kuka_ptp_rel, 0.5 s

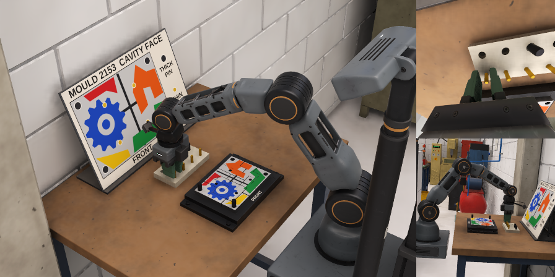R joints -15 28 90 0 62 14, 537 127 44, 0 0 -100, 1 -100 0, 19. Torso joints 384. Base. Camera -335 1098 1165, 48 -63 -62, -80 -60 -2

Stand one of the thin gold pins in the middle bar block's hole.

PTP_REL {A1 0.02, A2 0.31, A3 -0.01, A4 -0.01, A5 -0.29, A6 -0.06}
GRIP(0.4)
